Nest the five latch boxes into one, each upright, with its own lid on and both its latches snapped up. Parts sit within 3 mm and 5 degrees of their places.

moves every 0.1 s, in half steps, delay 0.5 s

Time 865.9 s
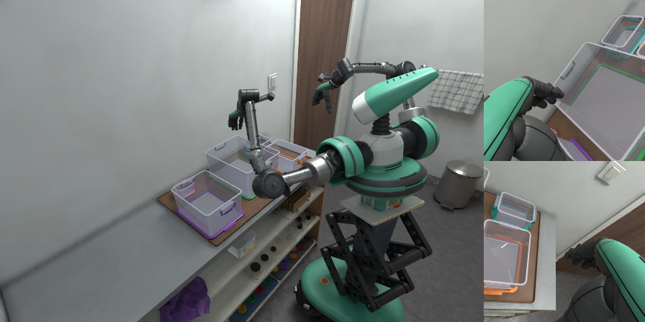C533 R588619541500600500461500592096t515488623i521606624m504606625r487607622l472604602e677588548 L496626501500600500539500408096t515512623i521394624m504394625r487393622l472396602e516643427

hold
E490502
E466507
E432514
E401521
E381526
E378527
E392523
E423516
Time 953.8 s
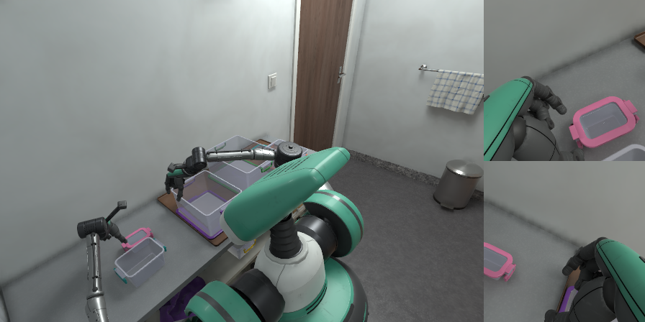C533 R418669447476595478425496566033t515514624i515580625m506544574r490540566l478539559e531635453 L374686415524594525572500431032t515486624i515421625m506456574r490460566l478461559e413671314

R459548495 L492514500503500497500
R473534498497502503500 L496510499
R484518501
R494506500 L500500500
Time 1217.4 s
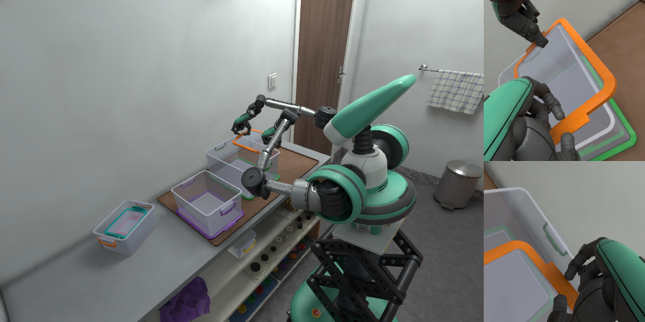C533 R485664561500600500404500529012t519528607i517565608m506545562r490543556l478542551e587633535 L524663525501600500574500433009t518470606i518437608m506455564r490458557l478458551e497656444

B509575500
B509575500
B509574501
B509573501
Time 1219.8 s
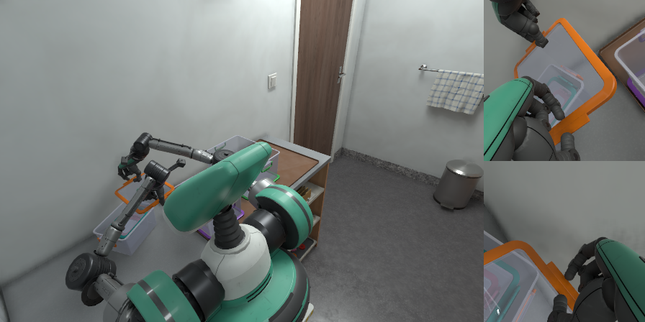C533 R372664470500600500404500529012t519528607i517565608m506545562r490543556l478542551e476633447 L410663434501600500574500433009t518470606i518437608m506455564r490458557l478458551e387656355

hold
hold
hold
R501502499500504500500 L497502494500504500500
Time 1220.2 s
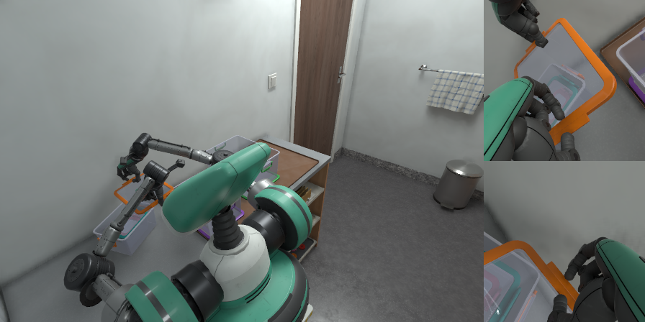C533 R372664470500600500404500529012t519528607i517565608m506545562r490543556l478542551e476633447 L411663434500600500574500433009t518470606i518437608m506455564r490458557l478458551e387656355

R501506499500508500500 L492506489500508500500e483494477
R503510500500514500500 L483510480500514503500e474488459
R507512501501520501500 L476512473500522503500e467486443
R510516502500528503500 L471518467500530503500e464492429
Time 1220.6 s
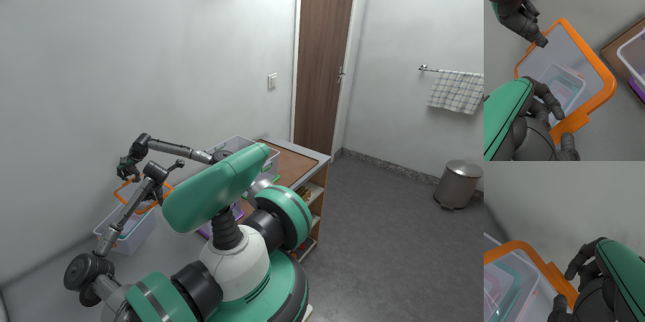C533 R372664470500600500404500529012t519528607i517565608m506545562r490543556l478542551e476633447 L411663434500600500574500433009t518470606i518437608m506455564r490458557l478458551e387656355

R513522502500532503500 L464524463499534501500e467506423
R510520502500534503500 L457524464500534503500
R508522503500536503500 L454524467500536503500
R508520503500536503500 L449522471500536503500t499495498i502508495
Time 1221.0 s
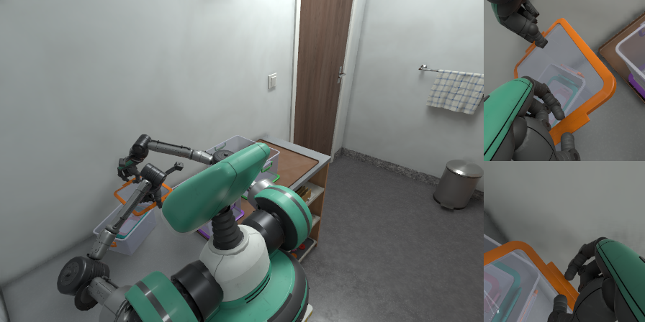C533 R372666470500600500407500537012t519528607i517565608m506545562r490543556l478542551e478633449 L408664431499600500569501427009t518470606i518437608m506455564r490458557l478458551e383654347

R510522504500536503500 L447524474500536503500e494526436
R507522504500536503500 L442524478500536503500
R506524503500536503500 L442524481500536503500
R507524501499536501500 L439524484500536503500i501509496m500500499r500499499
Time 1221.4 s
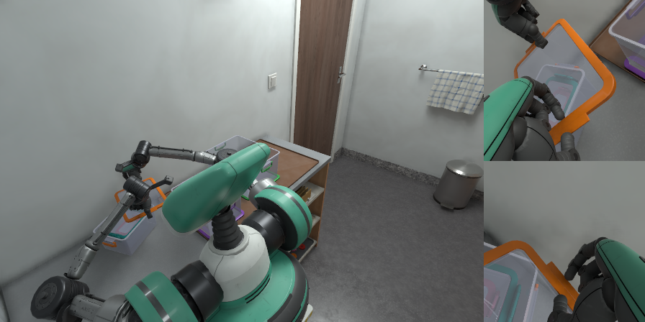C533 R374670470497600500419498558012t519528607i517565608m506545562r490543556l478542551e481634451 L400670424497600500549501413009t518470606i518436608m506455564r490458557l478458551e377657331

R507524501499536501500 L438524488500536503500
R506524500500536503500e485504487 L436524492500536503500
R504524499500536503500e480502483 L435524494501536504500
R504524496500536503500e476504481 L435524496501536504500
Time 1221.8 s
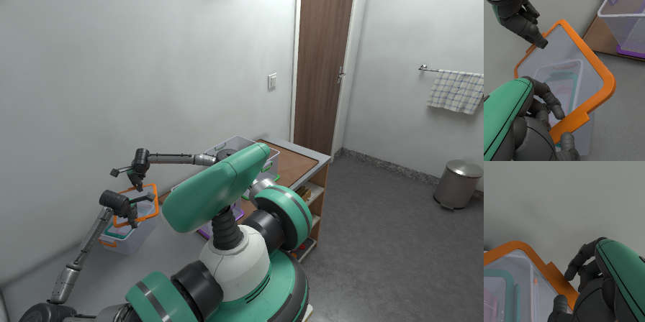C533 R376675471494600500437496578012t518528607i517564608m506545562r490543556l478542551e480635450 L388675420495600500524501403009t518470606i518436607m506455564r490458557l478458551e376661319

R504524496500534503500 L436522498500534503500
R504522496499530501500 L443520499500530503500
R503516497500526500500 L453516501500526503500
R503512497500520500500 L466512500500518503500
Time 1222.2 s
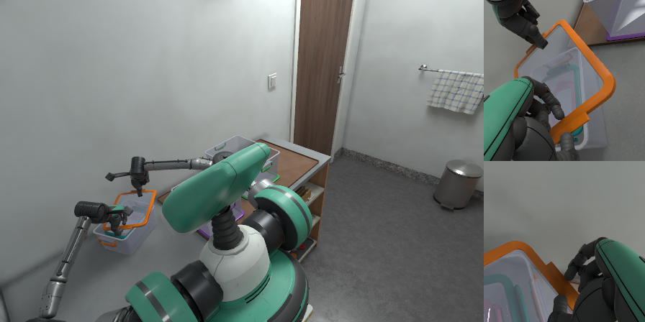C533 R376681470492600501460496592012t518528607i517564608m506545562r490543556l478542551e476636448 L375680418493600501497501400009t518470606i518436608m506455563r490457556l478458551e376662315

R504508499500512500500 L477508500500512503500
R504504501500506500500
L496500499
hold
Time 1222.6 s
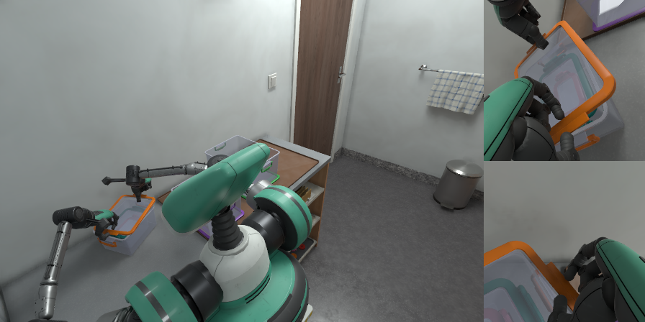C533 R377685468490599502483496598012t518528607i518564608m506545562r490543556l478542551e472638444 L363684418491600503474501403009t518470606i518436608m506455563r490457556l478458551e376663317

hold
hold
R504498504501502496500 L494502500499502496500
R507498504500504494500 L493504501499506493500
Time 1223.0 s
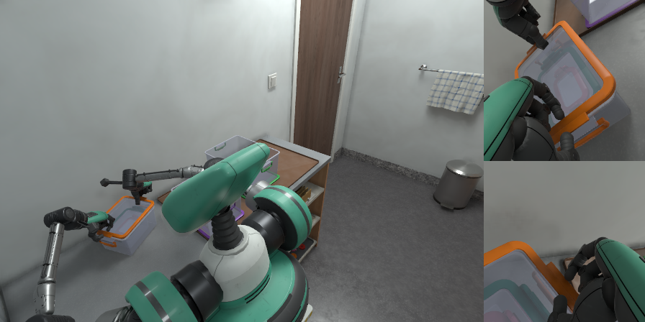C533 R377687468490599503491496599012t518528607i518564608m506545562r490543556l478542551e471639442 L359686418490599504466501406009t518469606i518436608m506455563r490457556l478458551e376663319

R506498506500504494500 L493502501
L497500500
hold
hold
hold
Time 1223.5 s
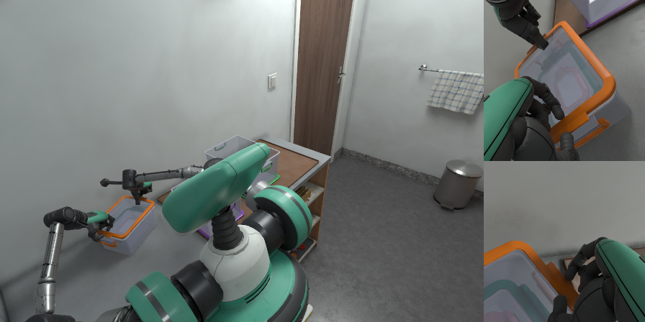C533 R377687468491600504492495600012t518528607i517564608m506545562r490543556l478542551e470639441 L359686419492600504465501406009t518470606i518436608m506455563r490457556l478458551e376664320

R501504504 L500506497
R503510506 L500512497
R503512506 L500514497
R504512504499498499500 L497512497
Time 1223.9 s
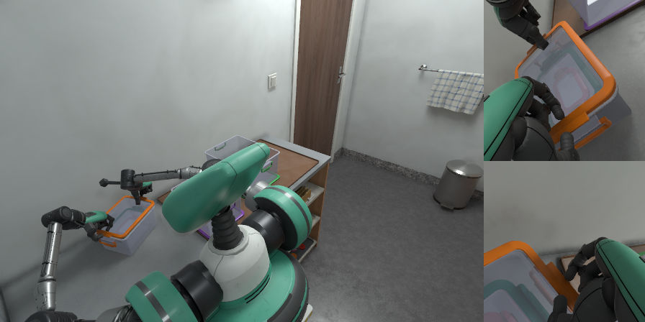C533 R377687468493600504493496600012t518528607i517564608m506545562r490543556l478542551e469639441 L359686419493600504464501407009t518469606i518436608m506455563r490457556l478458551e377663321

R503510503 L497512497
R501508504 L499510496
R503506506 L500508497
R504506504 L500508497
hold
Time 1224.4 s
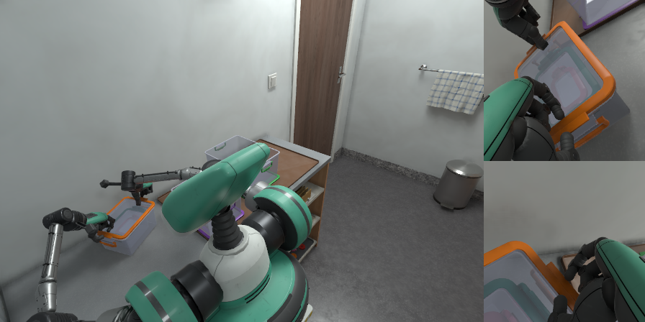C533 R377689468493600504493496600012t518528607i518564608m506545562r490543556l478542551e469640441 L359688419493600504464501407009t518469606i518436608m506455563r490457556l478458551e377664320

L497508497
Lt499496499i502510495
hold
L497508497497498500500
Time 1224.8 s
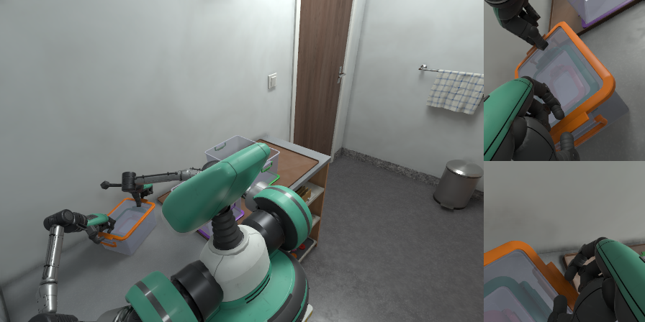C533 R377690468493600503493496600012t518528607i518564608m506545562r490543556l478542551e469641441 L359689419493600505464502407009t518469606i518436608m506455563r490457556l478458551e377665320

R501502504 L497504497
R503498506 L499500499
hold
R501500507 L497502500
hold
R501500504 L496502496
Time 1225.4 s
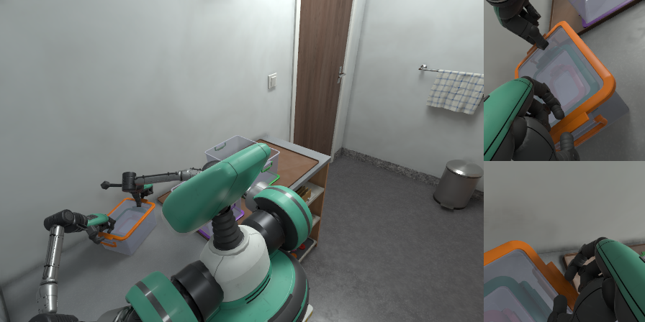C533 R377690468493600503493496600012t519528607i518564608m506545562r490543556l478542551e469641441 L359689419493600504464501407009t518470606i518436608m506455563r490457556l478458551e377665320

R501500501
L497502494
R503500500 L499500493
R506500500 L501500493
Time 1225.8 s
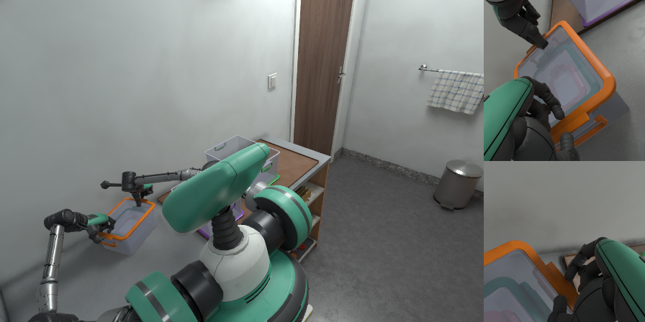C533 R377690468493600503493496600012t519528607i518564608m506545562r490543556l478542551e469641441 L359689419493600504464501407009t518470606i518436608m506455563r490457556l478458551e377665321

hold
R507500504 L501502496
L501502499
R506500506501500499500 L501500499
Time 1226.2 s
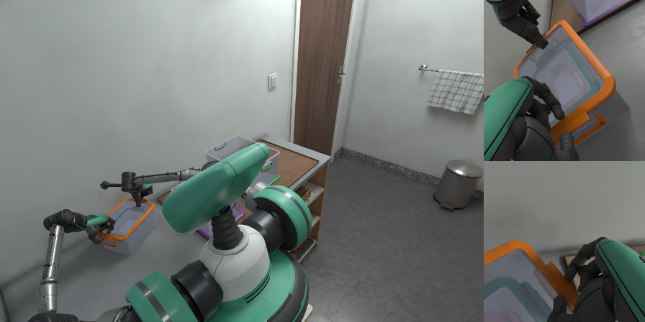C533 R377690468493600503493496600012t518528607i518564608m506545562r490543556l478542551e469641440 L358689419493600504464501407009t518469606i518436608m506455563r490457556l478458551e377665320

R504500507 L501500499
R504500507 L500500500
R503500509 L499500501
R503500509 L499500501
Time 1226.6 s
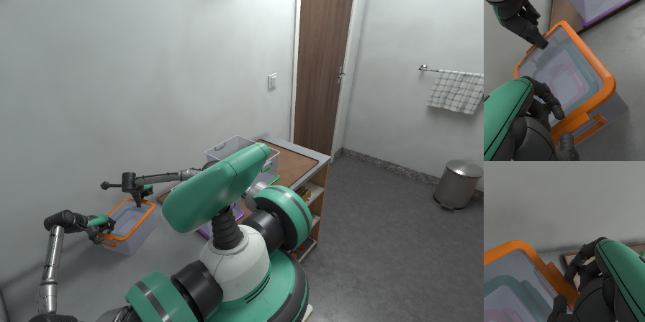C533 R377690467493600503493496600012t519528607i518564608m506545562r490543556l478542551e469641441 L359690419493600504464501407009t518470606i518436608m506455563r490457556l478458551e377665320

R501500507 L497500500
R500500506 L496500499
L496502496
R503502503 L499504493
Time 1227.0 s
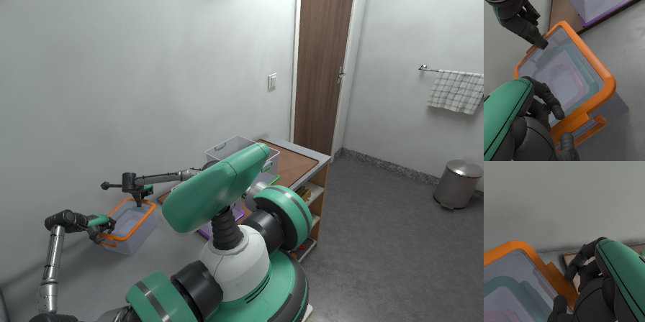C533 R378691468493600504493496600012t518528607i518564608m506545562r490543556l478542551e469641441 L359690419493600504464501407009t518469606i518436608m506455563r490457556l478458551e377665320

R504502501
L499502496
R504500504
R503500506
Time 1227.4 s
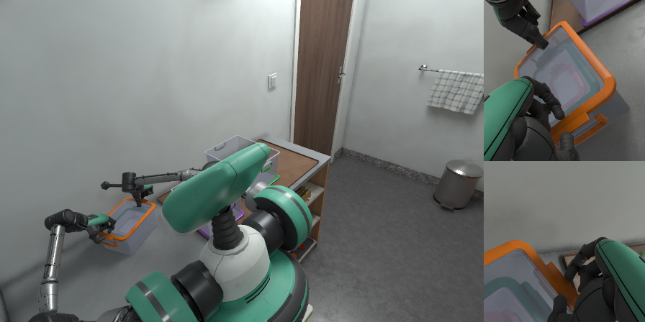C533 R377691468493600504493496600012t518528607i518564608m506545562r490543556l478542551e469641441 L359690419493600504464501407009t518469606i518436608m506455563r490457556l478458551e377665321

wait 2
Rt497504498i501494498 Lt499498499i501508496
Rt499501499i500498499 Lt500499500i501503499
Rt500499500i500501500 Lt500501500i500499500
Rt500499500i500502500 Lt500502500
